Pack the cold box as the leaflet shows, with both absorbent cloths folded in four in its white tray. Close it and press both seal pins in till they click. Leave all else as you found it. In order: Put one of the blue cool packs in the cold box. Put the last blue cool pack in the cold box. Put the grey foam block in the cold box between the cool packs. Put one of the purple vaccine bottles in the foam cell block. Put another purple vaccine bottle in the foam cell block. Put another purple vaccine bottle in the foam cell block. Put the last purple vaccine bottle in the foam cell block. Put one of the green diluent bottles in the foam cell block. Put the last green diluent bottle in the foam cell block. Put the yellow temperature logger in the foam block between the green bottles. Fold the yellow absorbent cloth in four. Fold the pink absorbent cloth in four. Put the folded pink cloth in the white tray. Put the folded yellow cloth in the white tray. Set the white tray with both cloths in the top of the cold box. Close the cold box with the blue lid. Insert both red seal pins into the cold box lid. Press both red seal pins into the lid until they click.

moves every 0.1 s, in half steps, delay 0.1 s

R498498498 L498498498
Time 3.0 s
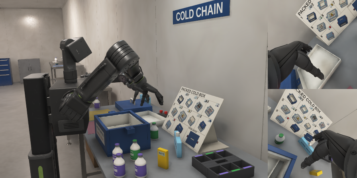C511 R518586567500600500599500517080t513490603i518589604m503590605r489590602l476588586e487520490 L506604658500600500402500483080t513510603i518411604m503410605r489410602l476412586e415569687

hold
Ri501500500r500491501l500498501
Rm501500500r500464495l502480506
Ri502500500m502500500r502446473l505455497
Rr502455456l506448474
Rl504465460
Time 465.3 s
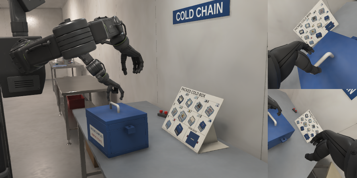C511 R494537512500600500572500570039t512513604i517565605m504566605r490566602l477568591e460503423 L470581588501600501407501462055t513495605i520428605m506427605r492466555l482467550e406510637

L498466502t500498500i500501500m500501500r500500501l501500500
Lt500488499i500505500m500505499r500500499l500500499
Lt500504499i500496500m500496500r500500501l500500501
Li500497500
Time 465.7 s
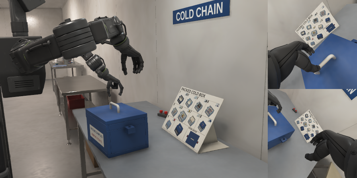C511 R494537513500600500572500570039t512513604i517565605m504566605r490566602l477568591e460503423 L470575588500600501407501463043t513488605i520432605m506432605r492466555l482467550e405507637

L498498500
hold
L498500500t500501500
L498508500
L500518500
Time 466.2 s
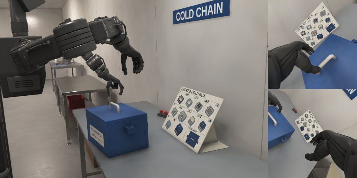C511 R495537513500600500572500570039t512513604i517565605m504566605r490566602l477568591e460503423 L470575588500600501407501463052t513493604i520429605m506429605r492466556l482467550e405507637

L502530500
L502540498e516518491
L502546498
L502546500
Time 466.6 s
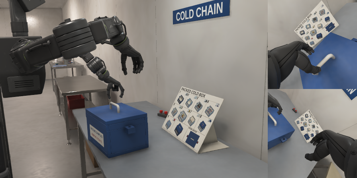C511 R494537513500600500572500570039t512513604i517565605m504566605r490566602l477568591e460503423 L471580588500600501407501463052t513493604i520429605m506429605r492466556l482467550e406509637

L502540500
L500534500
L502524502
L502514502
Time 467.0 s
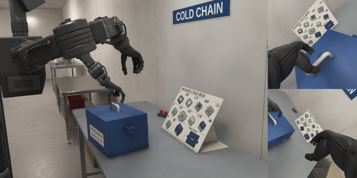C511 R495537513500600500572500570039t512513604i517565605m504566605r490566602l477568591e460503423 L472587588500600501407500463052t513493604i520429605m506429605r492466556l482467550e408514635

L503506505
hold
L503500505
hold
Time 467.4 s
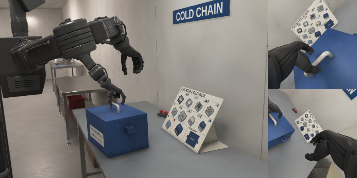C511 R495537513500600500572500570039t512513604i517565605m504566605r490566602l477568591e460503423 L472589589500600501407501463052t513493604i520429605m506429605r492466556l482467550e408514635

L501498504
hold
L500498502
hold
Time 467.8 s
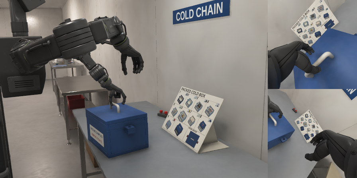C511 R495537513500600500572500570039t512513604i517565605m504566605r490566602l477568591e460503423 L473589589500600501407501463052t513493604i520429605m506429605r492466556l482467550e408514635

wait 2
L498500502
hold
L500500502
L500498502
L502498502
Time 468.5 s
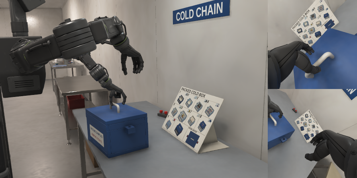C511 R494537513500600500572500570039t512513604i517565605m504566605r490566602l477568591e460503423 L473589590500600501407501463052t513493604i520429605m506429605r492466556l482467550e408515635

hold
Lt500499500
hold
L498500502
Lt500498500
hold
L498498502t500497500
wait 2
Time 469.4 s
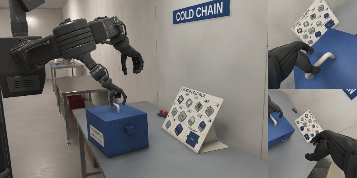C511 R494537512500600500572500570039t512513604i517565605m504566605r490566602l477568591e460503423 L474589590500600501407501463053t513494604i520429605m506429605r492466556l482467550e408515635

L500498502
hold
Lt500497500
hold
Lt499497500
hold
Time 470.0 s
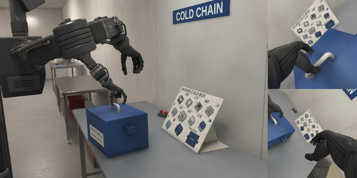C511 R494537512500600500572500570039t512513604i517565605m504566605r490566602l477568591e460503423 L474589590500600501407501463052t513493604i520429605m506429605r492466556l482467550e408514636

hold
L498500502
L497500504
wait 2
L494498499
L491496496
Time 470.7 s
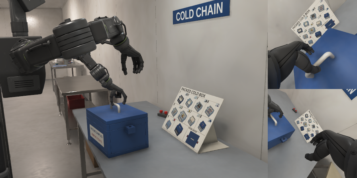C511 R494537512500600500572500570039t512513604i517565605m504566605r490566602l477568591e460503423 L474589590500600501407501462051t513493604i520429605m506429605r492466556l482467550e408515636

L485490493
L483480493t500500501
L483466493t500502500e496478501
L487454493e493468503
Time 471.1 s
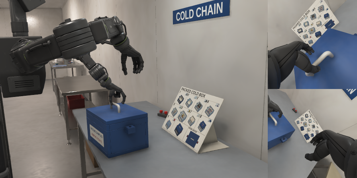C511 R495537513500600500572500570039t512513604i517565605m504566605r490566602l477568591e460503423 L472588590500600501407501462050t512491605i520429605m506429605r492466556l482467550e407514636

L491446496
L494442499
L496448499
L498456500t501500500
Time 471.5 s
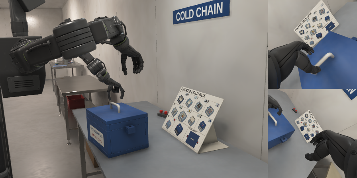C511 R494537512500600500572500570039t512513604i517565605m504566605r490566602l477568591e460503423 L471580589501600501407501463052t512493604i520429605m506429605r492466556l482467550e406509637

L498472500
hold
hold
hold
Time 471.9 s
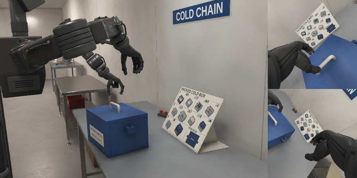C511 R494537513500600500572500570039t512513604i517565605m504566605r490566602l477568591e460503423 L471574589500600501407501462052t513493604i520429605m506429605r492466556l482467550e405506637

hold
B501501500
B503506500
L498498502 B506512499
B510518498
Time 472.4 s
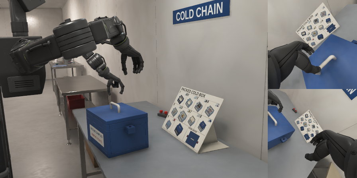C511 R495537513500600501572500570039t512513604i517565605m504566605r490566602l477568591e460503424 L471574589500600501407501462052t513493604i520429605m506429605r492466556l482467550e405506638

B513524498
B517531498
B520537498
B522541497
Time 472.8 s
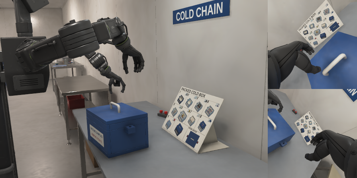C511 R496537524500600501572500569039t512513604i517565605m504566605r490566602l477568591e461503435 L473574600500600501407501463052t513493604i520429605m506429605r492466556l482467550e406506649

B524546497
B527550497
B530554496
L497500504 B531557496
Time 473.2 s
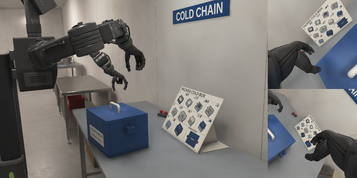C511 R498537544500600501573500569039t512513604i517565605m504566605r490566602l477568591e462503456 L475574621500600501407501464052t513493604i520429605m506429605r492466556l482467550e409506671

B532560496
B534562496
B535564496
B535565496
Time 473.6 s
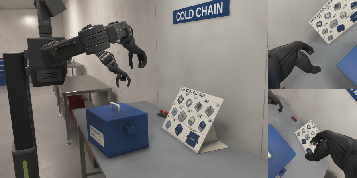C511 R501537572500600500574500568039t512513604i517565605m504566605r490566602l477568591e464503484 L480574649500600501406501465052t513493604i520429605m506429605r492466556l482467550e414506699

B535564496
B535564495
B534563495
B533561496
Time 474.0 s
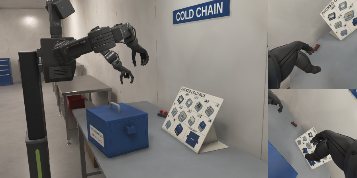C511 R505537602500600500574500567039t512513604i517565605m504566605r490566602l477568591e467503514 L484574679500600501406501466052t513493604i520429605m506429605r492466556l482467550e420506730

B531558496
B530555496
B528552497
B526548497
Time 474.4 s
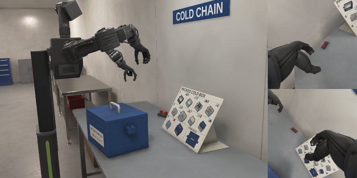C511 R509537629500600500575500566039t512513604i517565605m504566605r490566602l477568591e469503541 L489574707500600501405501467052t513493604i520429605m506429605r492466556l482467550e425506758

B524544497
B521539497
B518533498
B514527498
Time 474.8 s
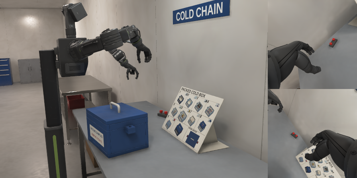C511 R512537650500600500576500565039t512513604i517565605m504566605r490566602l477568591e472503562 L493574727500600501405501468052t513493604i520429605m506429605r492466556l482467550e429506779

B511521499
B508515499
B505508499
hold
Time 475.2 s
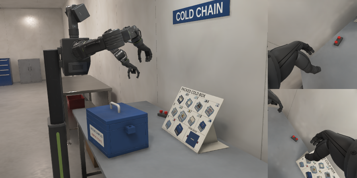C511 R513537660500600500576500565039t512513604i517565605m504566605r490566602l477568591e473503572 L495574738501600501405501469052t513493604i520429605m506429605r492466556l482467550e432506790

hold
hold
hold
hold
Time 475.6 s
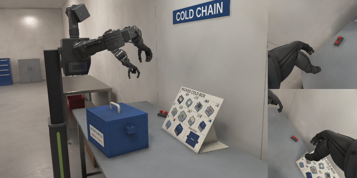C511 R513537660500600501576500565039t512513604i517565605m504566605r490566602l477568591e473503573 L495574737500600501405501469052t513493604i520429605m506429605r492466556l482467550e432506790

hold
R498500502 L498502502
R496508499e502510502 L498508500e500510500
R496522499e502524502 L496522499e500524500
